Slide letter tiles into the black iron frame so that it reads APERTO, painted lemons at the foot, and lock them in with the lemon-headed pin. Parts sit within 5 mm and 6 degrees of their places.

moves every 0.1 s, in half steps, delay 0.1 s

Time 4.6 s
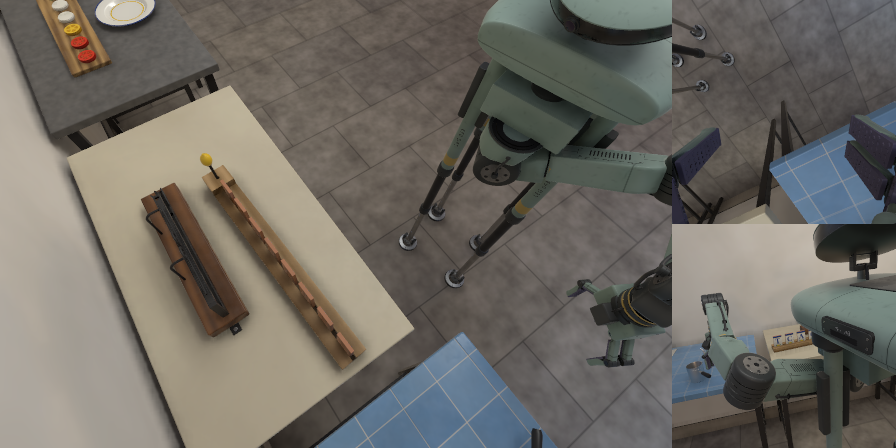C564 R625678281503600498509498400120e679645347

hold
R500494500
R500480500e500482500
R500466500e500464500
R500462500e502458501
R500472500e500468500
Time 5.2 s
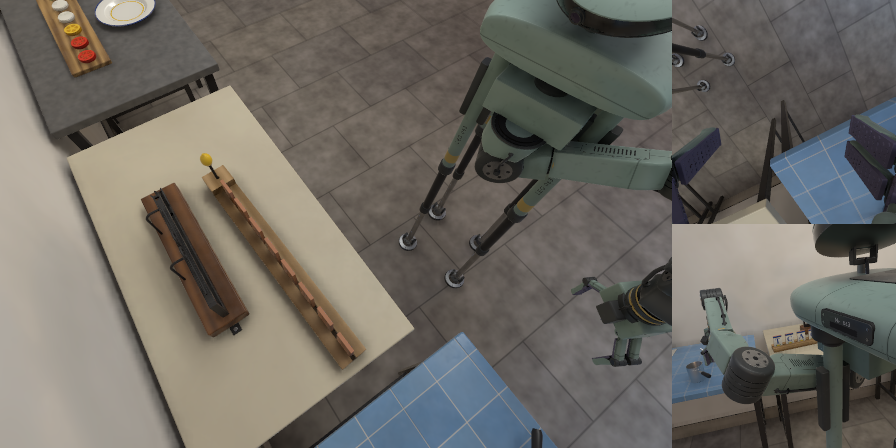C564 R625673281503600498509497400120e679642347

R500484500
hold
R500500500
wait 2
B500499500
B501496500
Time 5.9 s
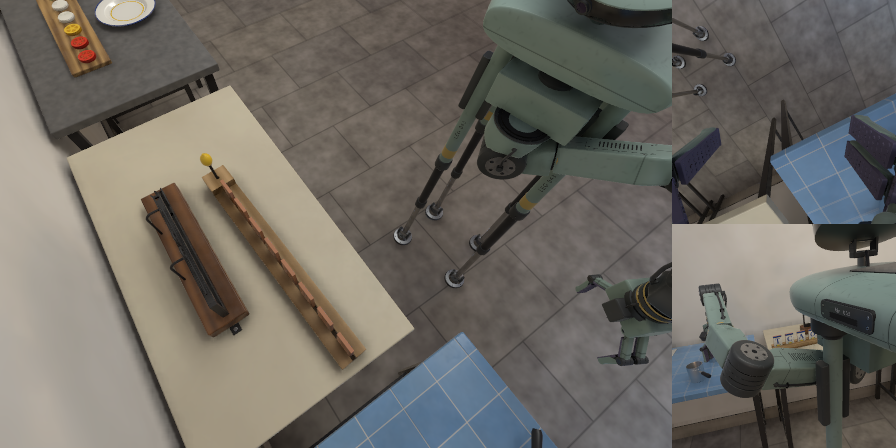C564 R625670281503600498509498400120e679638347

B502492500
B503487500
B503482500
B504478500
B505474500
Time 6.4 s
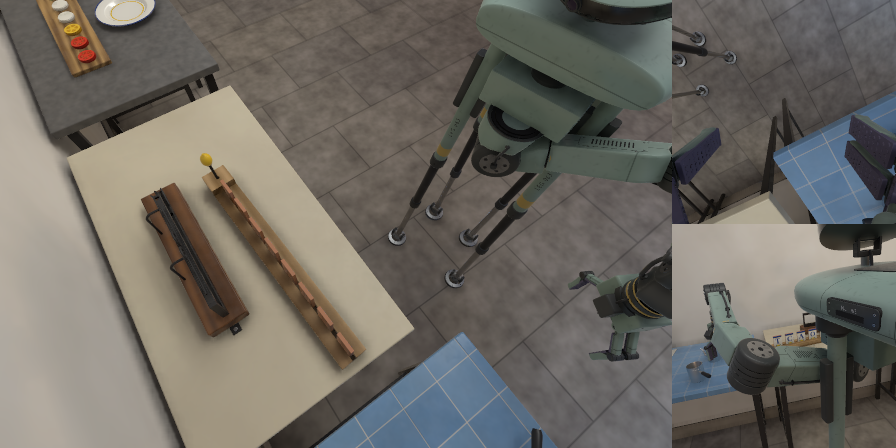C564 R622670283503600498509498400120e675638350

B506470500
B507466500
B507464500
B508461500
B508459500
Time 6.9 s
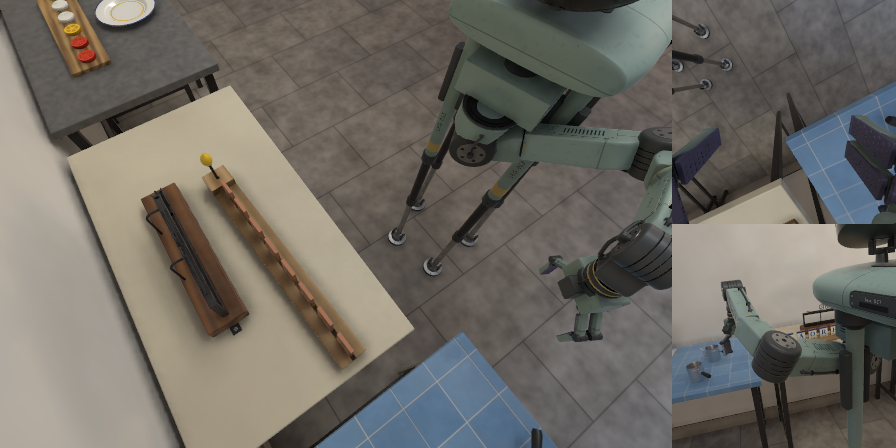C564 R609670290503600498509498400120e661638358

B509457500
B509455500
B509453500
B509454500
B510454501
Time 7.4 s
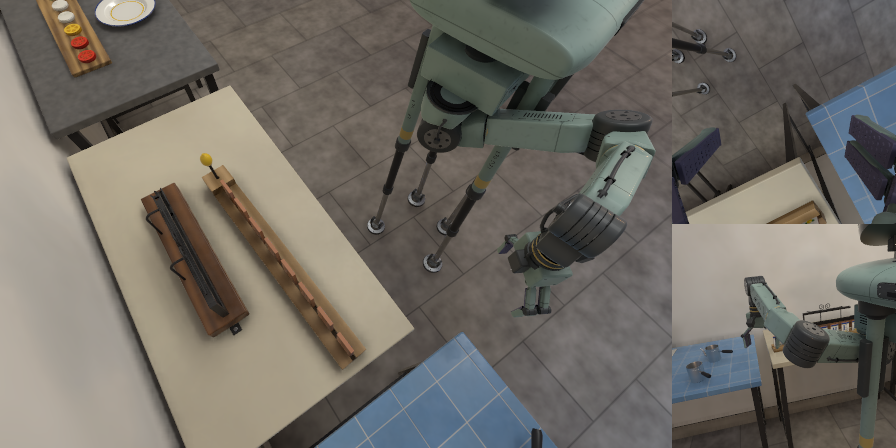C564 R590670302503600498509498400120e641638370

B510454501
B509455500
B508455500
B508458500
B508461500
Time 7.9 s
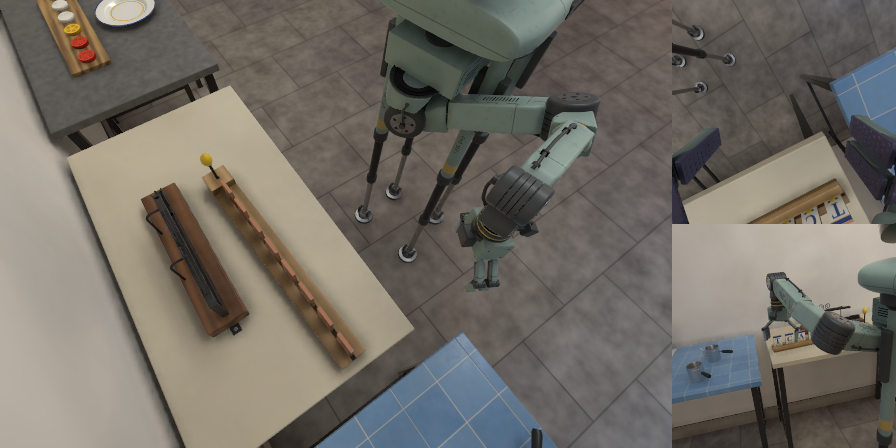C564 R567670315503600498509497400120e621638382

B508462500
B507465500
B506469500
B506473500
B505476500
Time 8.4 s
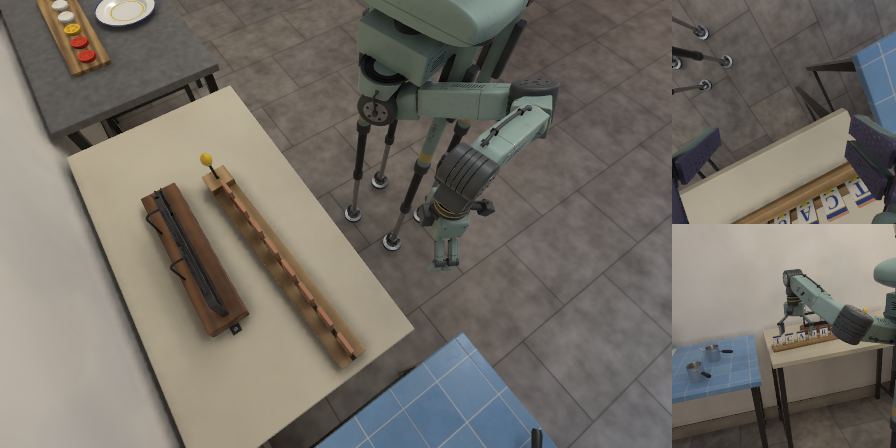C564 R550670325503600498509497400120e604638392

B504480500
B503484500
B502489500
B501494500
hold
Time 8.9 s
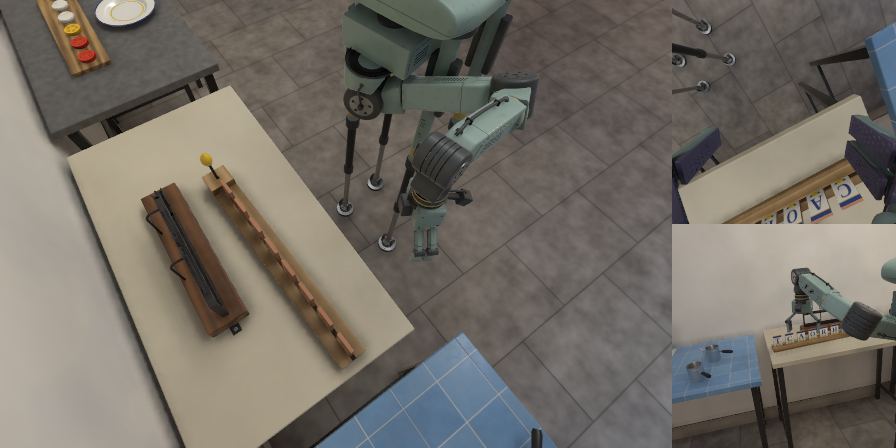C564 R542670330503600498509497400120e596638397

hold
hold
hold
R481484497493514500460
R455468492483532501460
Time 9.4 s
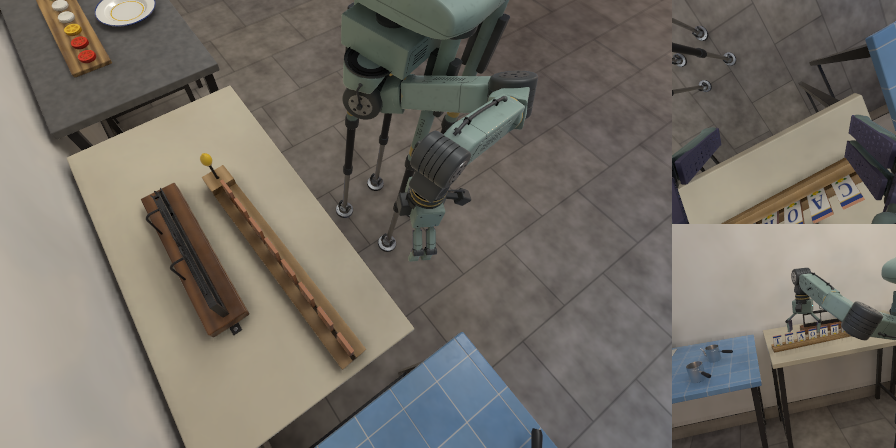C564 R542670330503600498509498400120e595638397

R423454485471552500460e487494479
R400450481463566497460e483494472
R382456479460574492460e476496460
R377474478459572489460e472500455
R373490478460568485460e467498452
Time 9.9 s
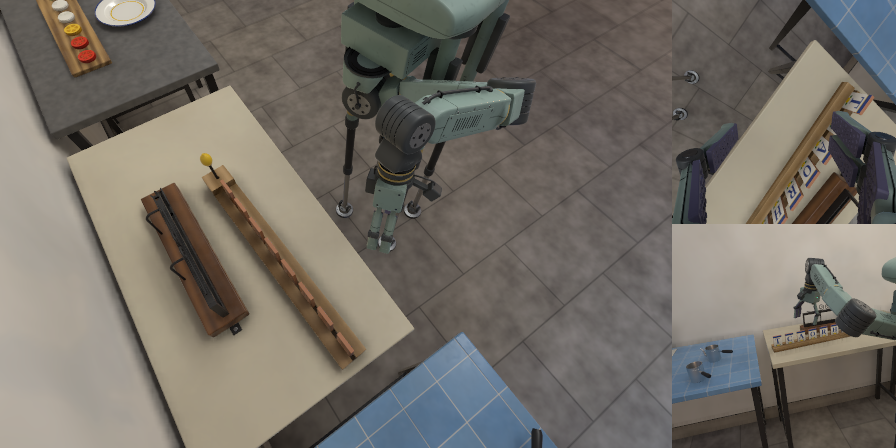C564 R522660327498596473464474411089e591636391

R380502478461560483460e465498452
R407510484472540488460
R442510490484522494462
R474506495
hold
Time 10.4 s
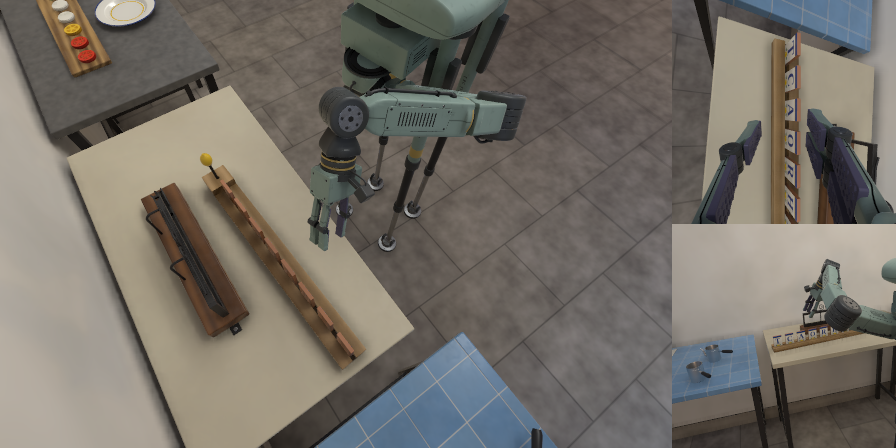C564 R497659323491586450428460443048e583636380

hold
hold
hold
hold
R490514486503500492500
R478530468506498484500
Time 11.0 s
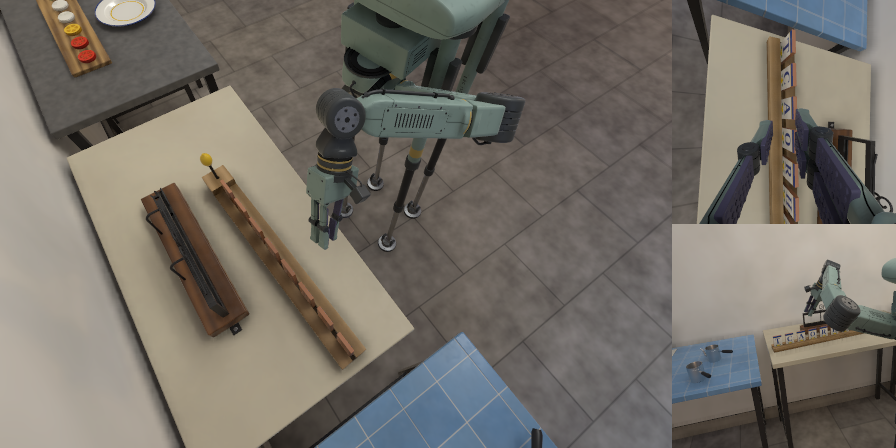C564 R495660323490586450427459445023e583636380

R461550447512496472500e421492428
R451566436516494462500e390494409
R451580436516496458500e378494416
R457584445515496460500e384498432
R469574460511496469500e410508452
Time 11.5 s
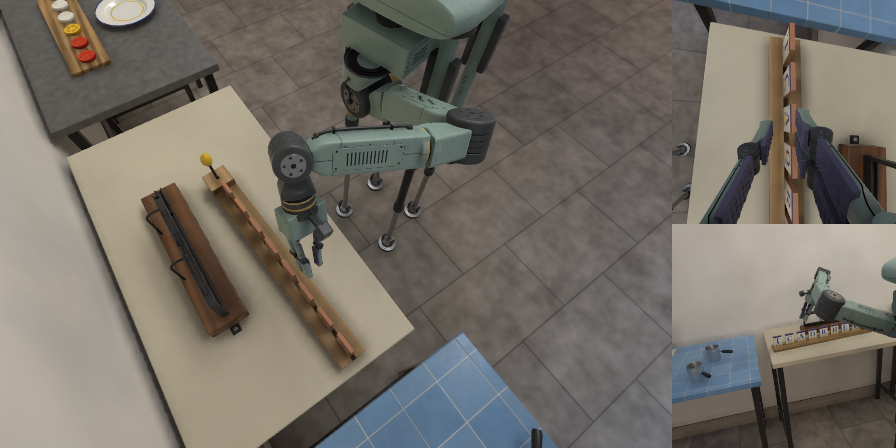C564 R485673311514590459422484440023e562634364

R484554477507498483500
R494528491
hold
hold
hold
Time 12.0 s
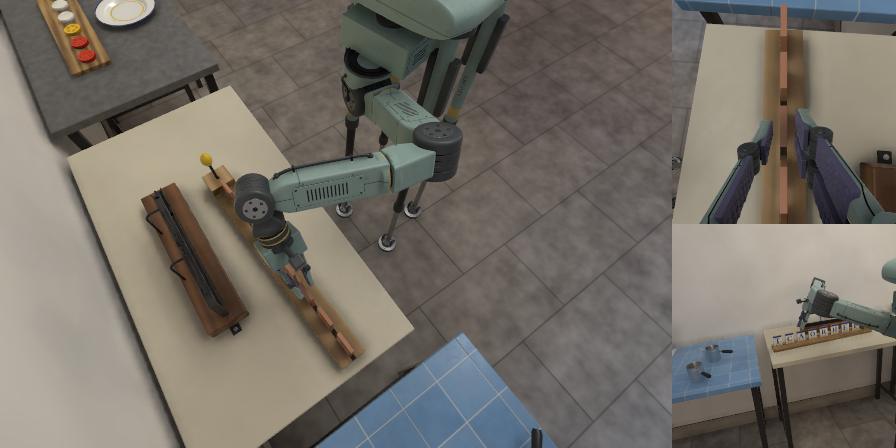C564 R481685305528589464422500438023e548636357

R500518500
R500536500
R500556500
R500560500e503522492
R499550502
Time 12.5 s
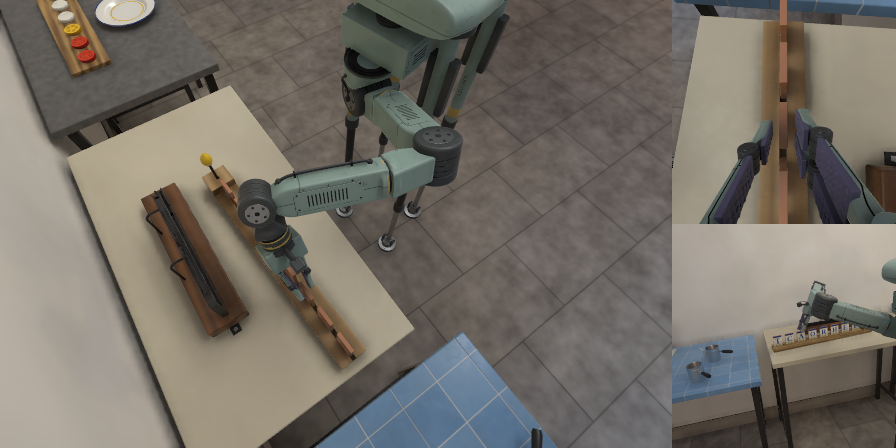C564 R481692305528589464421500438023e549639356

R499536502
R500518500500500500500
hold
hold
hold
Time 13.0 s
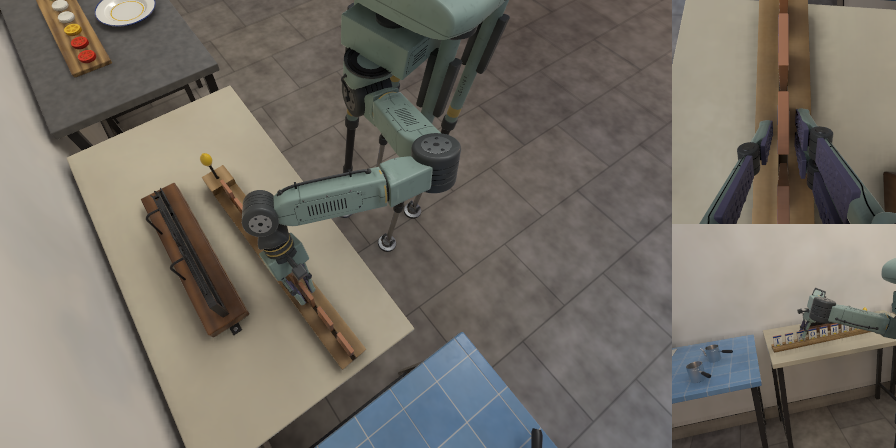C564 R481699305528589464422500438023e549642355

R500500500500500500476
hold
hold
hold
hold
hold
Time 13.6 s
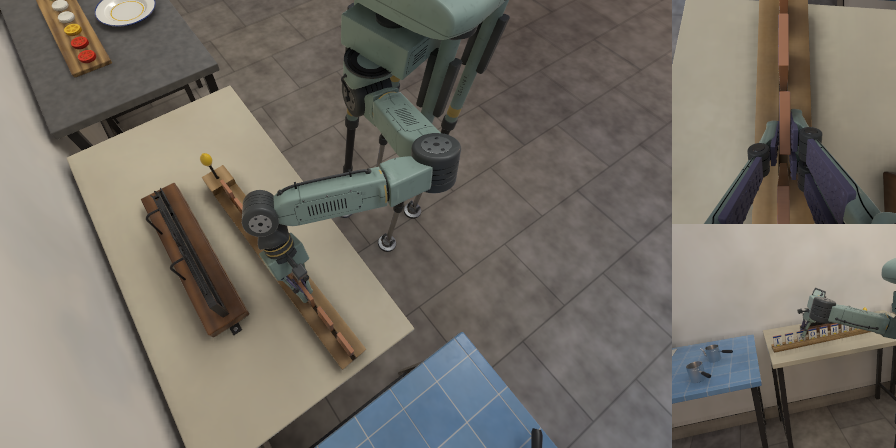C564 R481700305528589464422500438009e549642355

hold
hold
hold
hold
R500488500
R499472502
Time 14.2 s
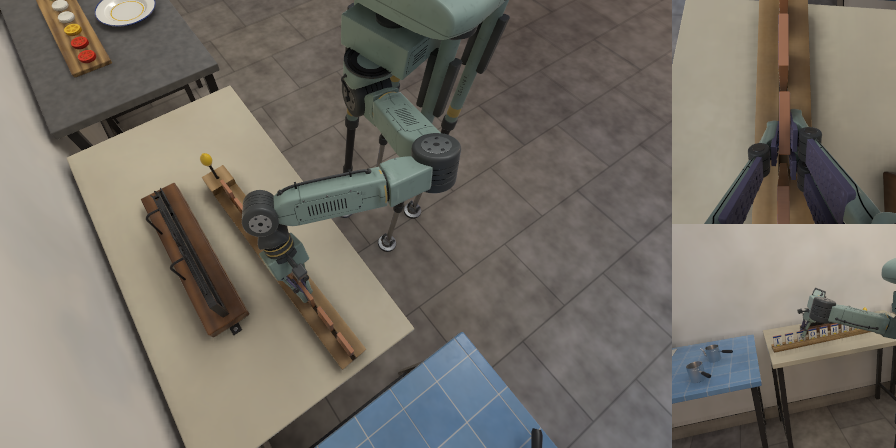C564 R481699305528589464422500438008e549642355

R496446499
R486428493e479466506
R455424484e447464496
R424436480e421476485
R402466499e407488481
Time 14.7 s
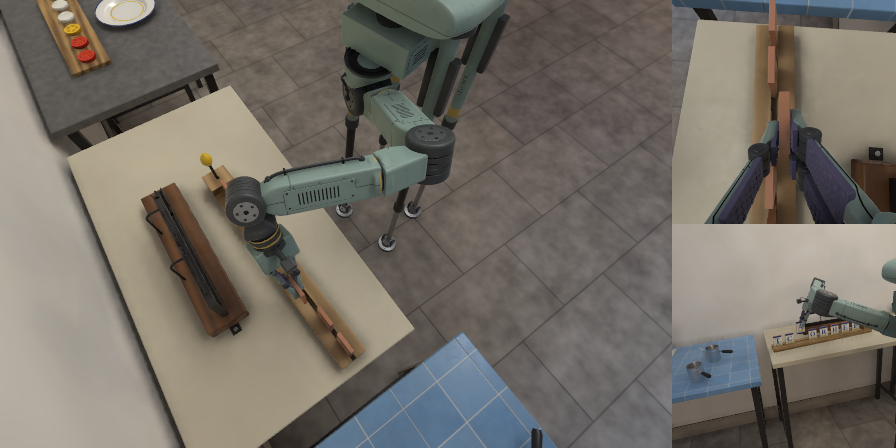C564 R475684303528589465422500438008e545636355

R392488522498502499500e406492485
R392498553e415494491
R401502576e427498494
R407500589499504502500e433496499
R411500594e431496502
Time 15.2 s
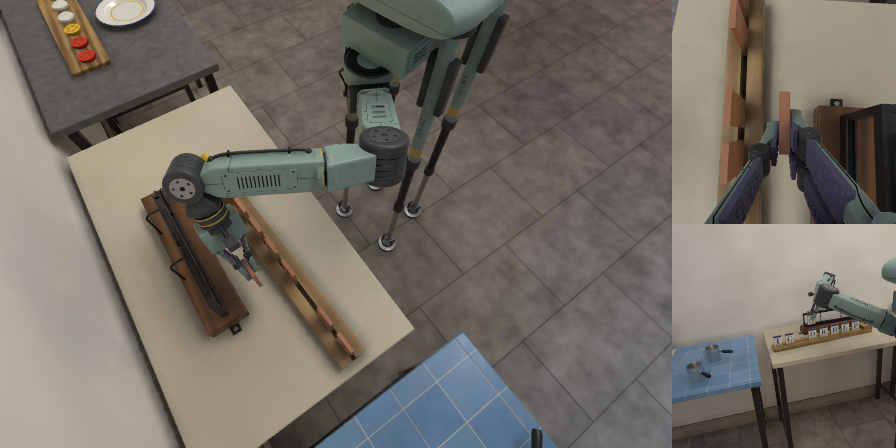C564 R449682315528589464421500439008e522634353

R414502596e426496506
R417502596503502499500e424498509
R418502597e422498513
R417500603500502500500e416498518
R418500601500502500500e415500523
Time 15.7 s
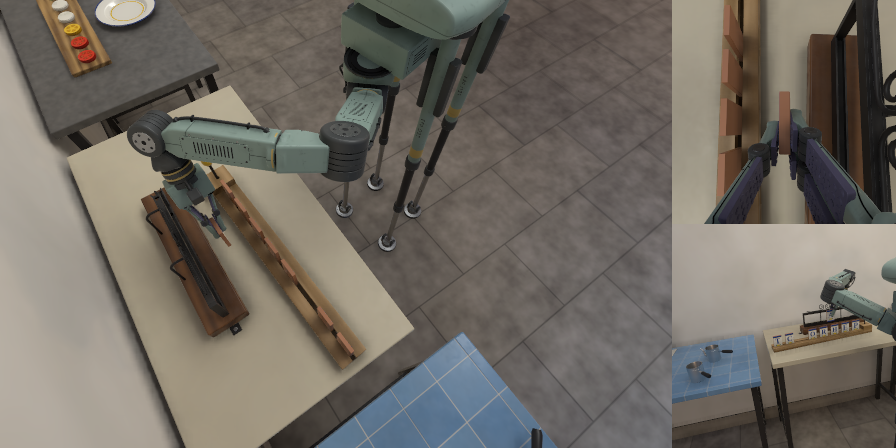C564 R427682341527589463420500441008e503633355

R419500600500504500500e412502528
R417502596e410504534
R413502598e405506542
R410502591500502500500e405510549
R406502586e403512558
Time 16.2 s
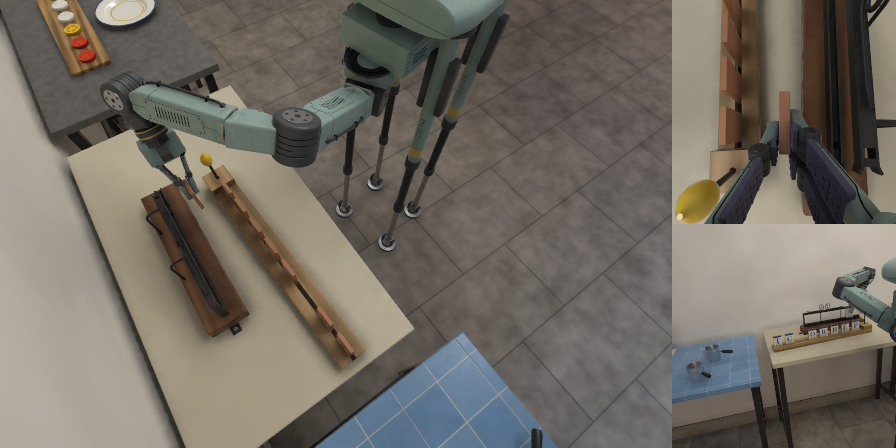C564 R409682364527589462419500442008e479634364

R402504579e403512570
R394504569501502503500e402512581
R392504543e408518588
R400504517499504502500e418524587
R426504499
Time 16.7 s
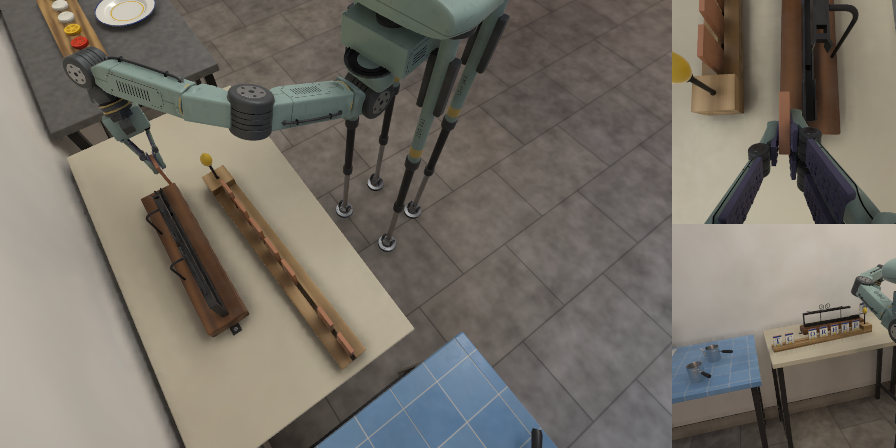C564 R381683384527589463418501443008e454638384

R455504492
R481500489
hold
hold
hold
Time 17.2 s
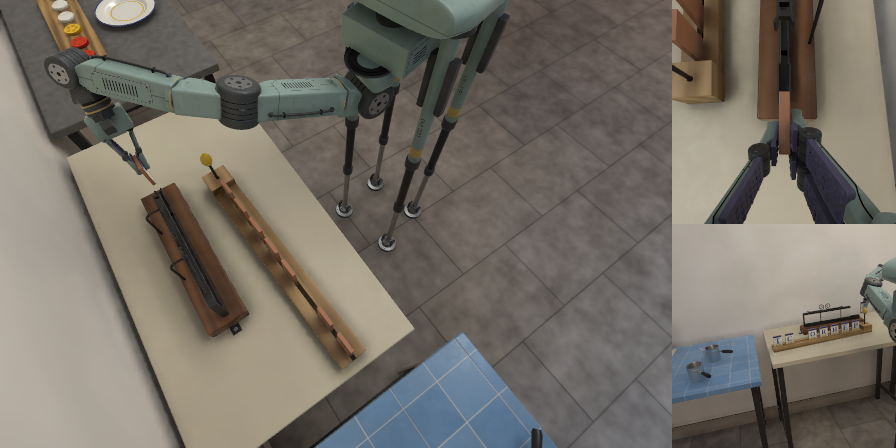C564 R372683383526589462417500444008e445641395

R512504482
R522510467
R526516462
R520520470
R517520478
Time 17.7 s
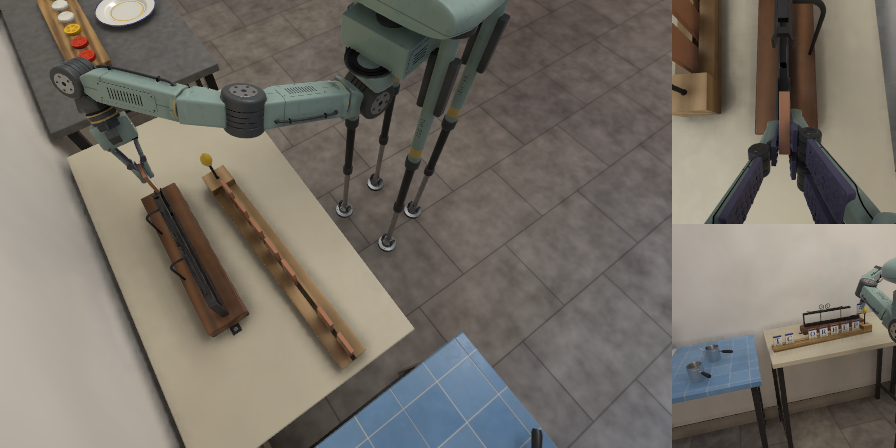C564 R376685378525589462417500444008e449641389

R516518479
R519510475
R523504465e527492475
R527500463e529488474
R528500461e531492472
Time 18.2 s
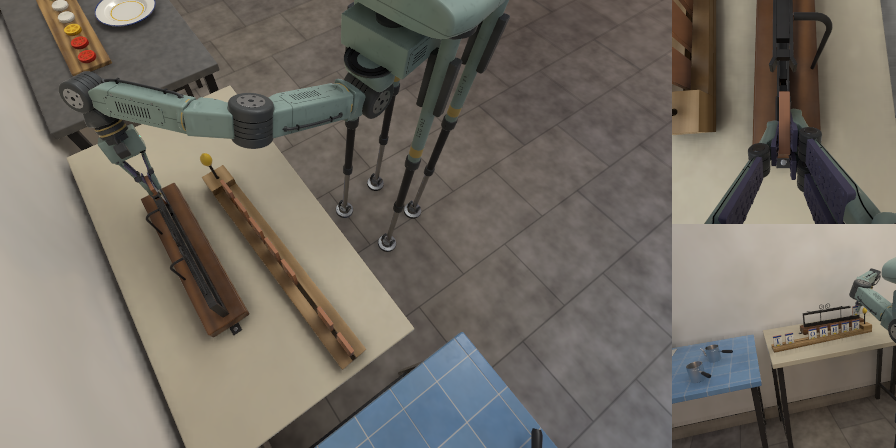C564 R381689370526589462417500444008e454642382

R523500470e523496477
R516500477e517496485
R508500488
R503500495
hold
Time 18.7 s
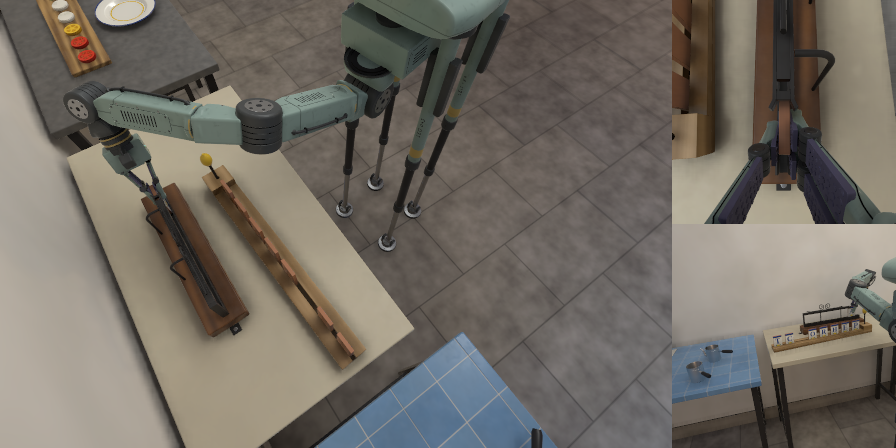C564 R385689364526589462417500444008e459640377

hold
R500500500500500500516
hold
hold
hold
hold
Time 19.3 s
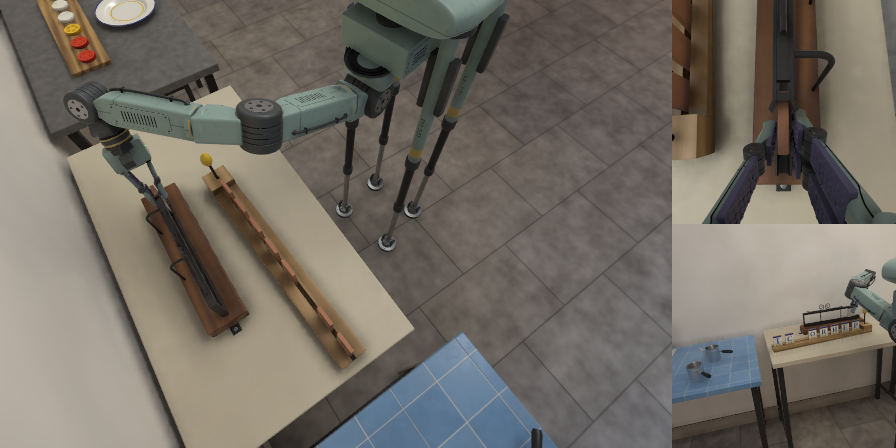C564 R385689364526589462417500444019e459640377

hold
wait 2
R496484507
R490466515
R490444529502500501500
R500434543505498503500
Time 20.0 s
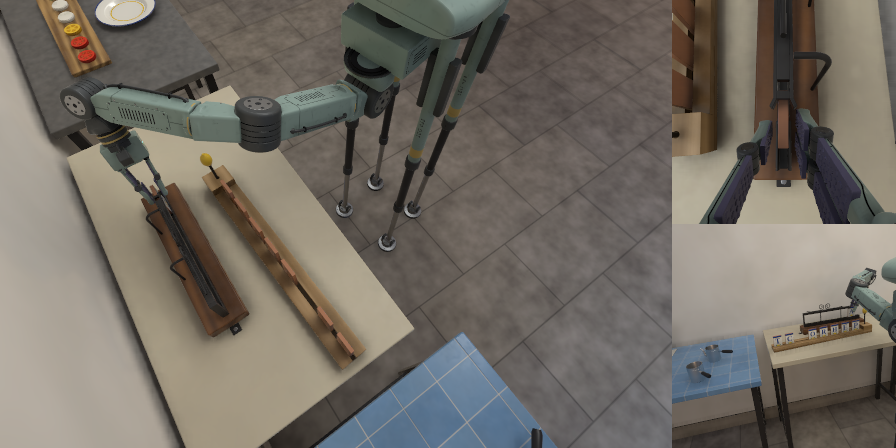C564 R385687365526589462417500444024e458639378

R535448552508496506500e534464489
R571474552511496509500e572464454
R599496518514496512500e605476426
R606504482520494513500e623492416
R609508462529494517500e643508415
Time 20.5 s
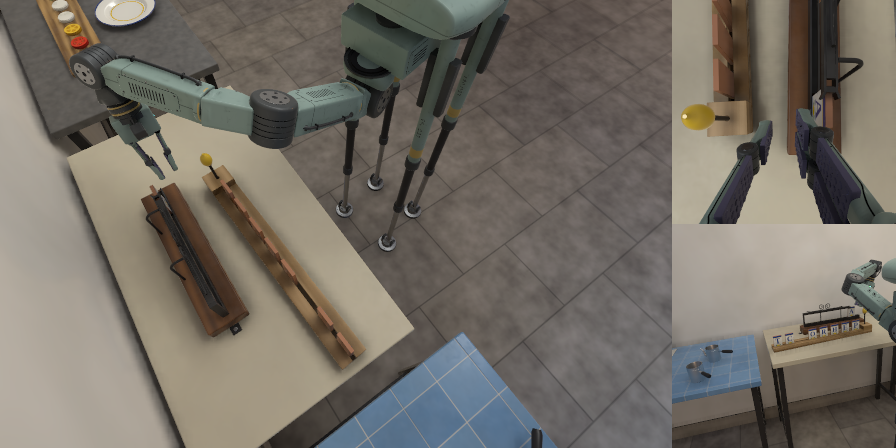C564 R393675376521592468418499443024e470631372

R606510467535494523500e650524423
R599522499534494525500e645540434
R584538532530494523500e622548451
R554548538522498514500e578544470
R528546523513498506500
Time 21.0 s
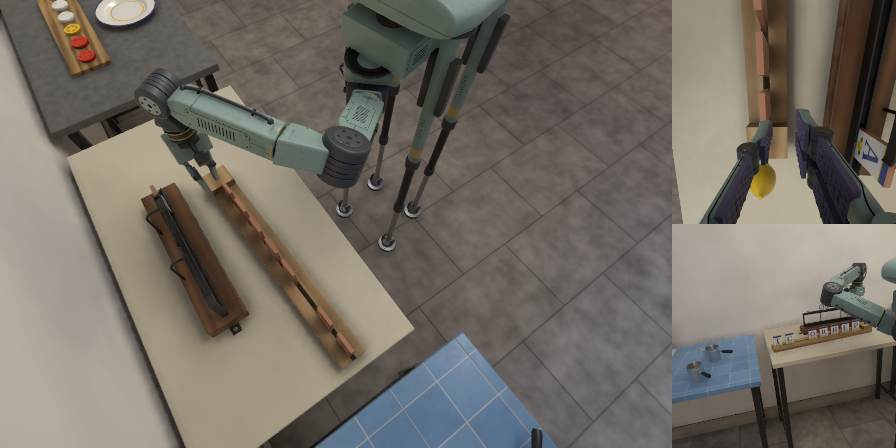C564 R419679371504600492421499439024e505638353

R509530511
hold
hold
hold
R504510493
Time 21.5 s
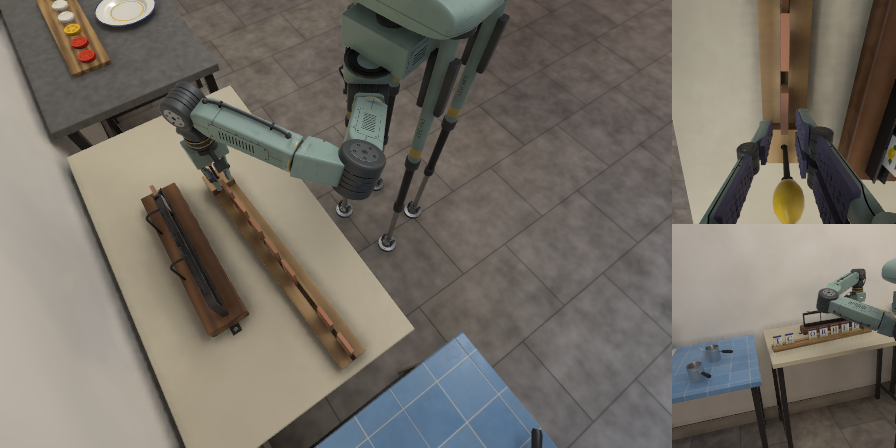C564 R425686375500600500422500438024e510642350

R508522491
R508534491
R503540495
R501536498
R500526500e504506498
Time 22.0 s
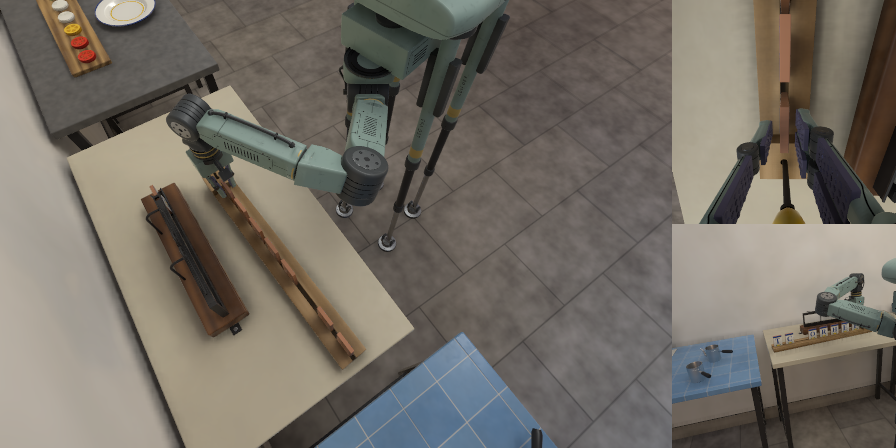C564 R426694374500600500422500438024e512646349

R500512500
hold
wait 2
R500500500500500500476
hold
hold
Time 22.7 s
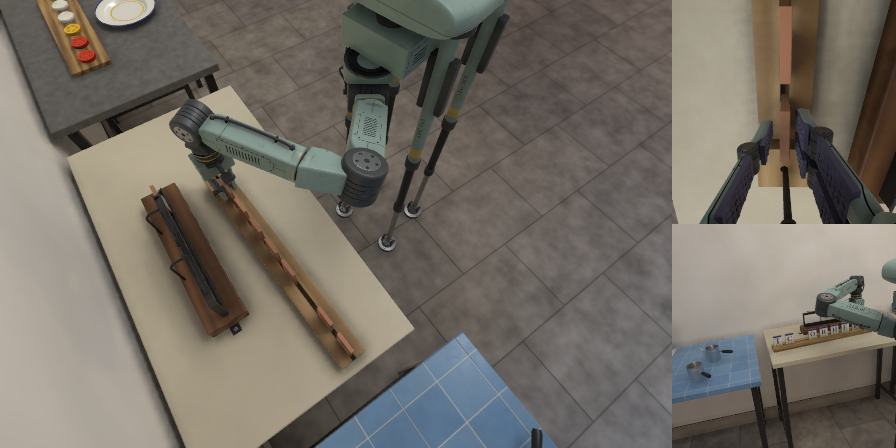C564 R426696374500600500422500438022e512647349

hold
hold
hold
hold
hold
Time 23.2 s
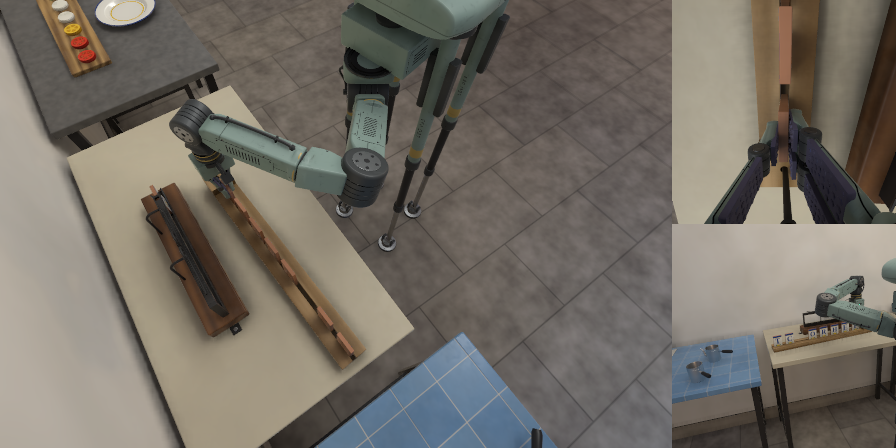C564 R426696374500600500422500438008e512647349

hold
hold
R500488500
R500472500
R496444499
R484426499
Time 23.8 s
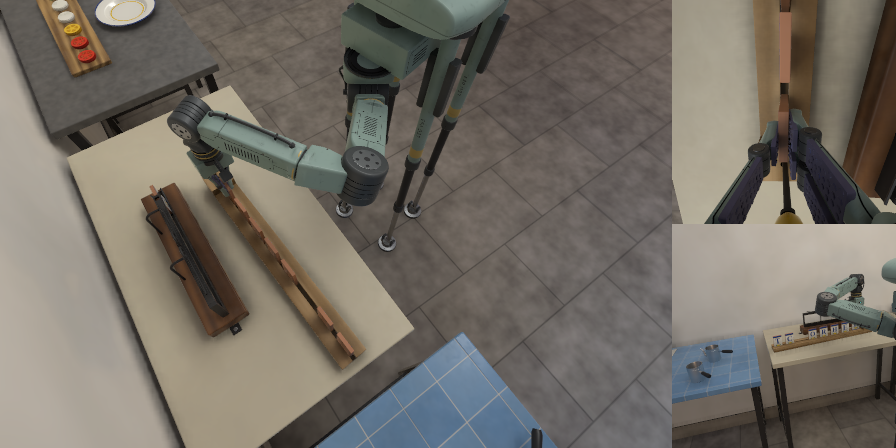C564 R426693374500600500422500438008e512646349

R452426497500502500500e449460519
R418442496e420468523
R391468504500504500500e393480530
R377490514499506502500e382494536
R374502534497506501500e381500545
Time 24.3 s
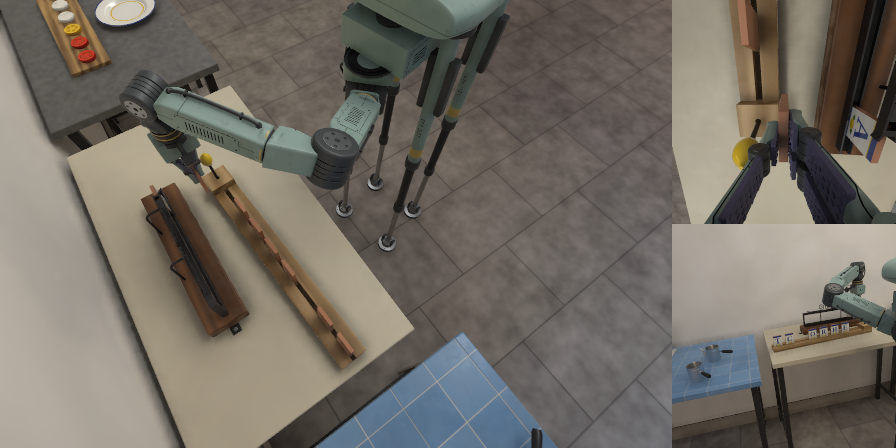C564 R412678374501600501421501439008e497639354

R376506545498506503500e381502553
R378506541498506503500e388506560
R383508528e393512566
R409510507499502502500e419512556
R440510493
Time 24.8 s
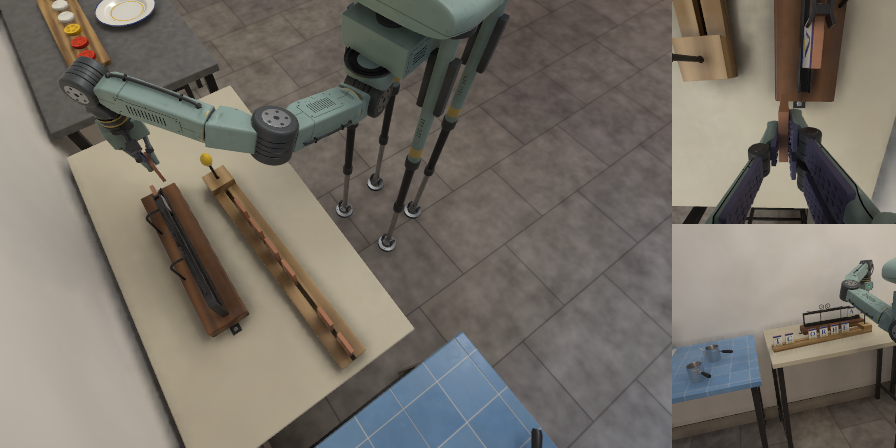C564 R381679383501600501418501443008e467640370

R471504490
hold
hold
hold
R509504482
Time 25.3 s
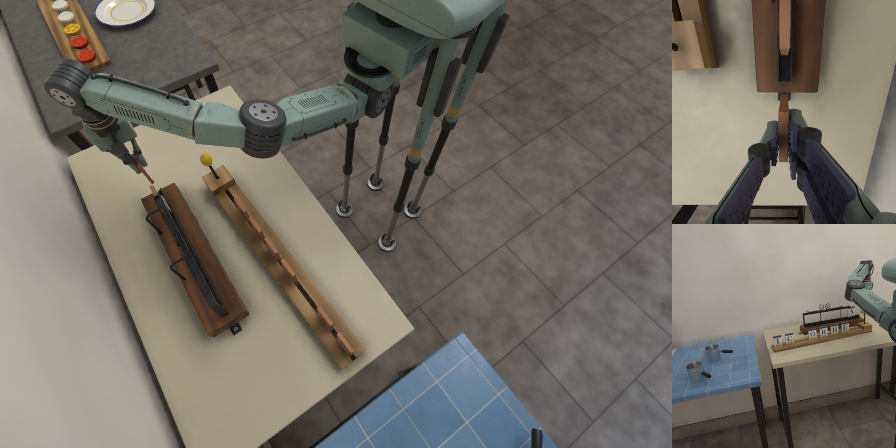C564 R373680383500600500418500443008e460641375

R519508467
R528512458
R526514462
R519518472
R515520481
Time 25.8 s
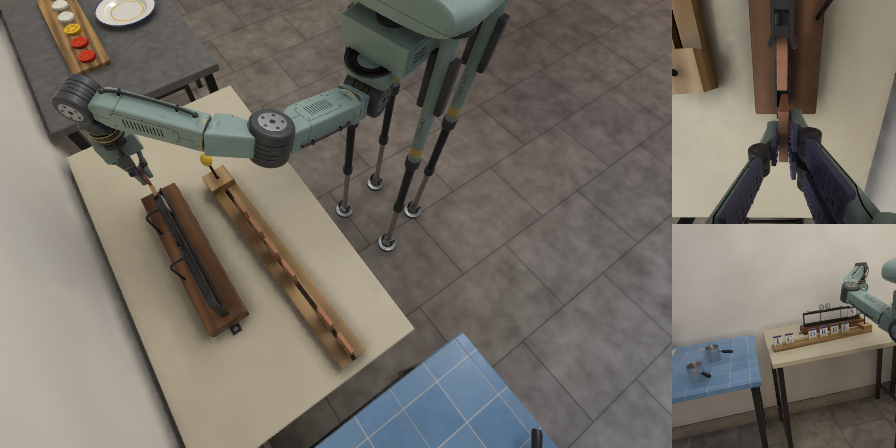C564 R377683374500600500418500443008e465643370

R517516478e520500484
R520510470
R523502465
R523500465
R520500470
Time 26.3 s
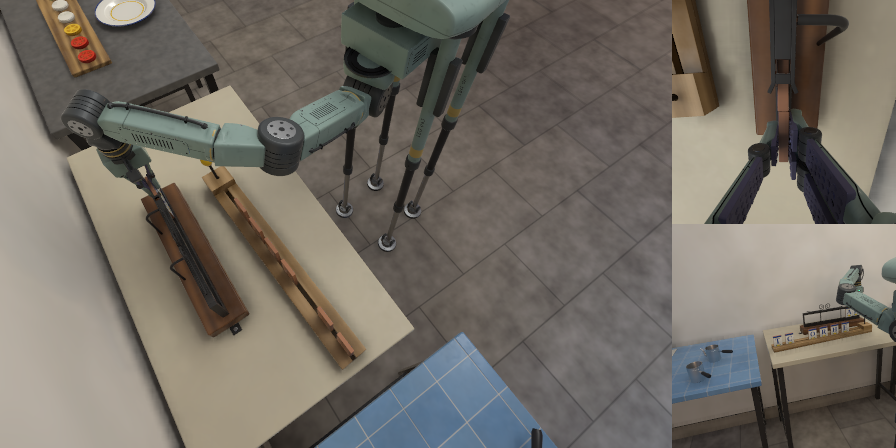C564 R382685368500600500417501443008e470644366

R516500477
R507500486
hold
hold
R500500500500500500500
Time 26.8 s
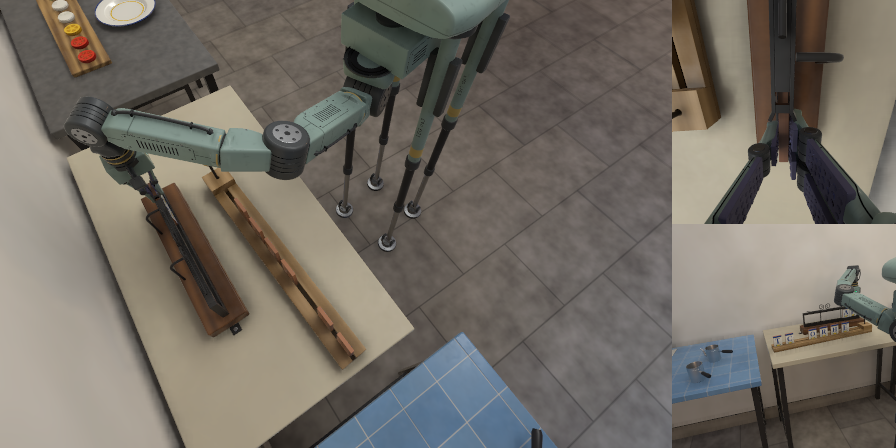C564 R385685364501600500417501444008e473644364

hold
hold
hold
R500500500
hold
hold
hold
R500500500500500500516
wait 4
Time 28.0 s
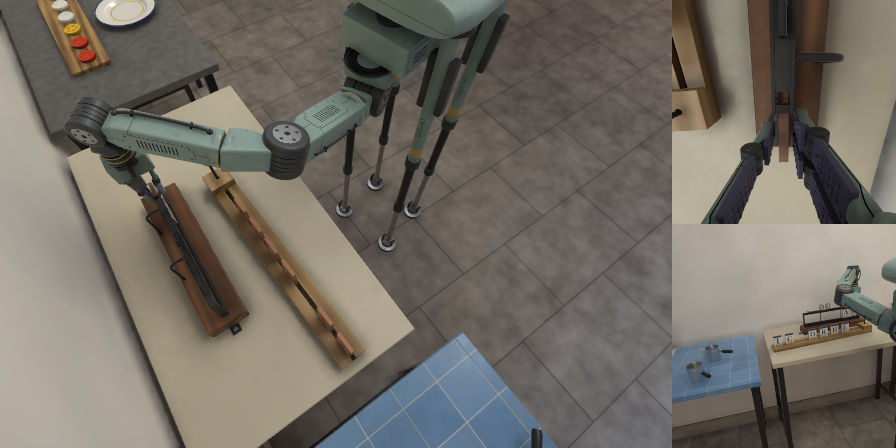C564 R385685364501600500418501443023e473644364

hold
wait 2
R501484498499500502500
R502464497
R510440499498500499500
R523430506495500497500
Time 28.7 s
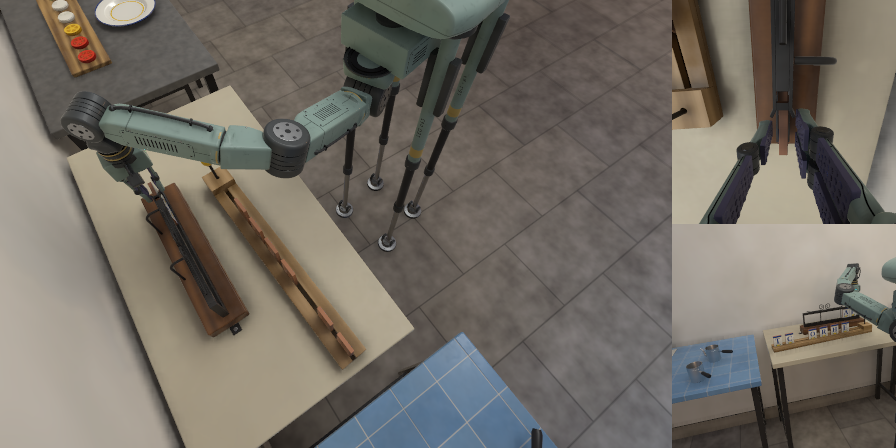C564 R385680364500600500418500443024e473643364

R553452514487498491500e532458499
R588478520478496486500e558458486
R611508514473494479500e569466479
R621520506472494477500e575472478
R626520495478494478500e582478478
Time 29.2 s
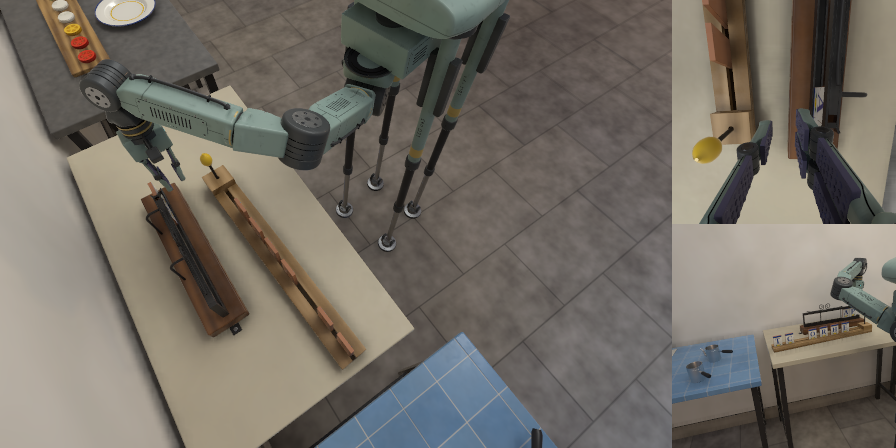C564 R404674366510598483419499441024e483633362

R627516486486494486500e595484477
R618526482494494491500e598496476
R603540482497496493500e589508478
R569546486499498494500
R539542492498498496500
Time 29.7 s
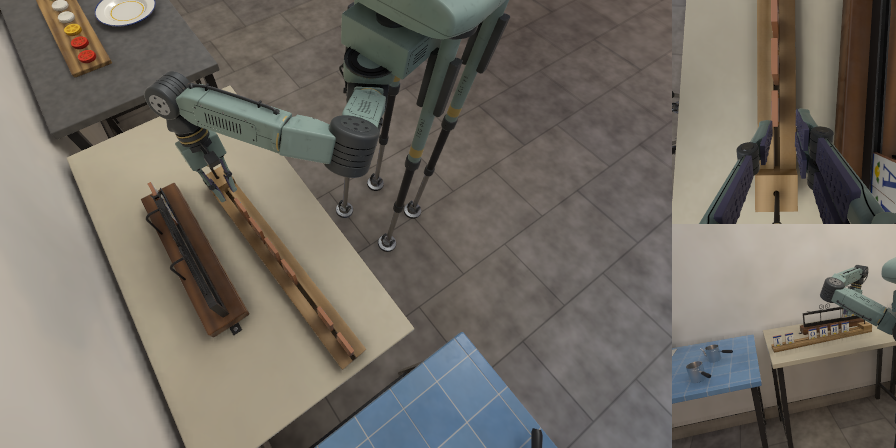C564 R433681362520594474421499438024e506631356

R516528498
hold
hold
hold
R499518497
R499536497
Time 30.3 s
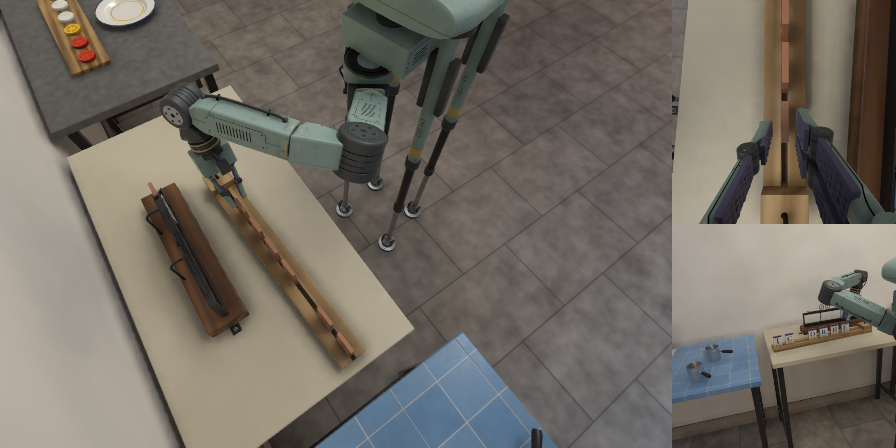C564 R436685362521594473422500438024e510633354

R501552498e498520492
R500556500e498520492
R500548500e497518493
R499534502
R500516500
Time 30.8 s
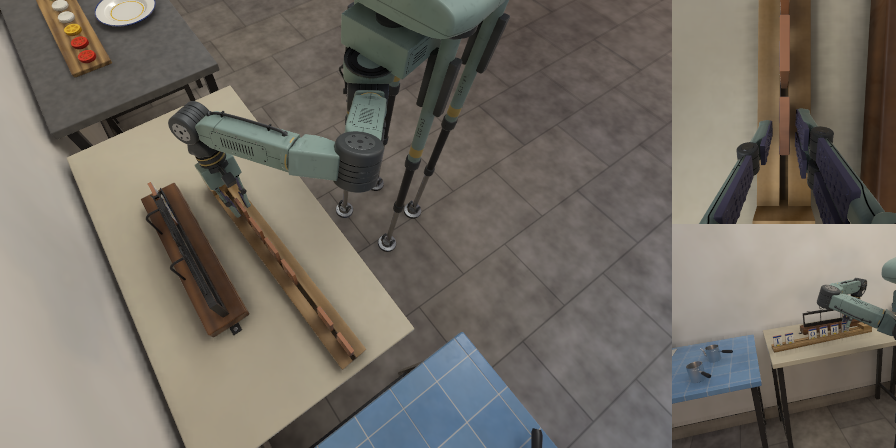C564 R436698361521594473422500438024e510638352

hold
R500500500
hold
R500500500500500500476
hold
hold
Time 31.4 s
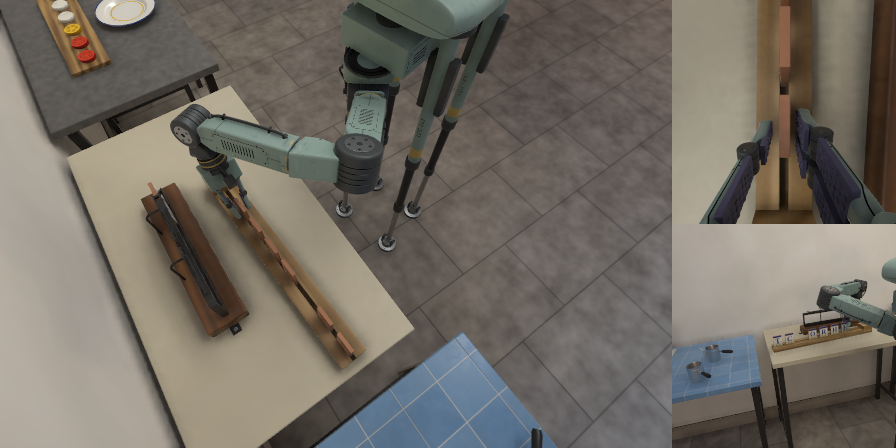C564 R436699361521594473422500438023e510639352

hold
hold
hold
hold
hold
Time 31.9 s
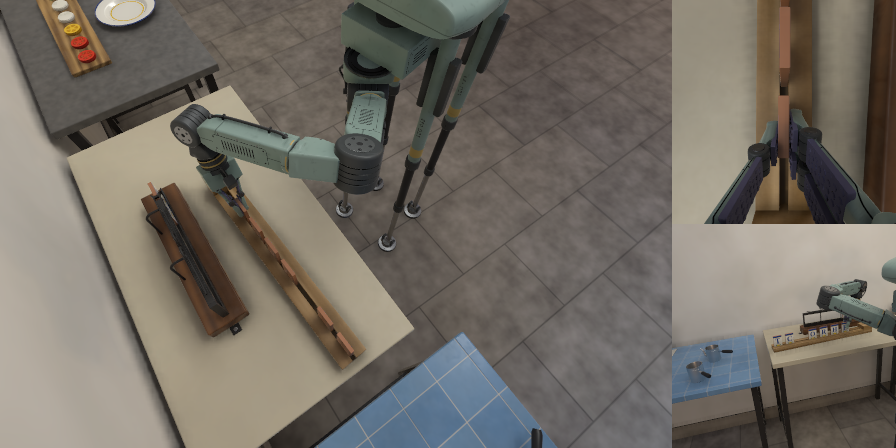C564 R436699361521594473422500438008e510639352

hold
hold
R500486500
R499470502
R494444501
R483428501e484466516
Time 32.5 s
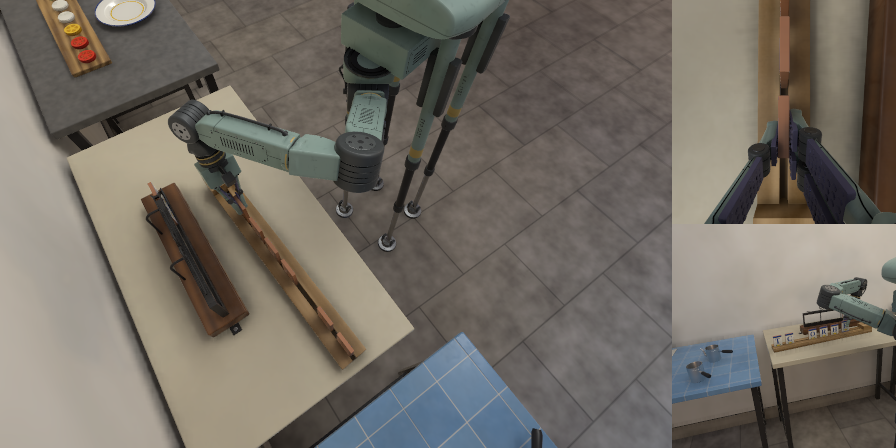C564 R436695361521594473422500438008e510638352

R451426501e452466521
R416438507500502500500e420474526
R391468516498504499500e392492529
R380490528498506499500e382504536
R376502545e377512543
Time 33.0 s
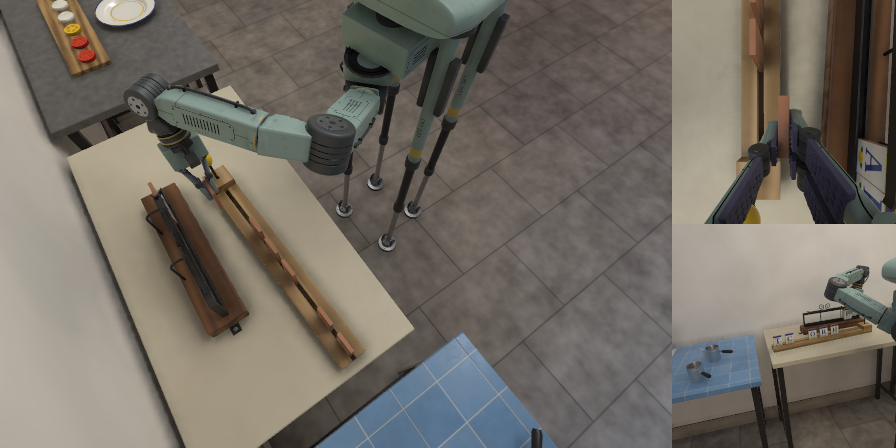C564 R418681364522594473421501439008e496632358

R379504559499506502500e383514552
R386504566498506503500e391514559
R387506569498506503500e394516569
R386508556499504502500e395520579
R387510535499504502500e399526586
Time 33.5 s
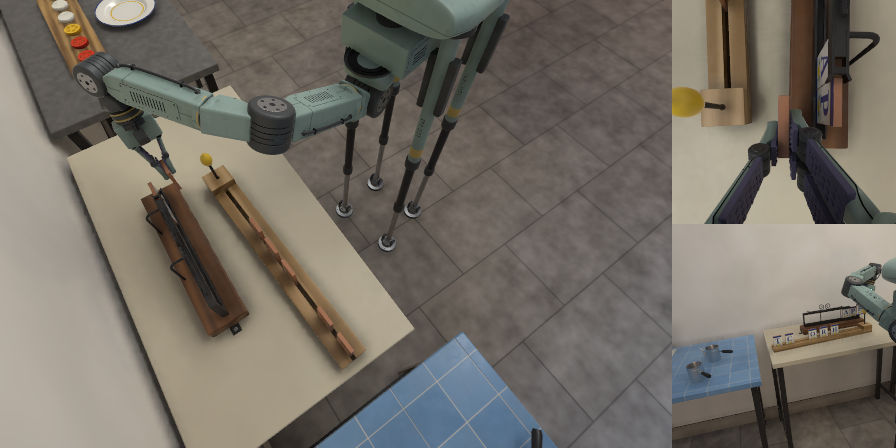C564 R389681380520594472418501442008e466635373

R409510514e424524574
R442508497
R472502491
hold
R498502499
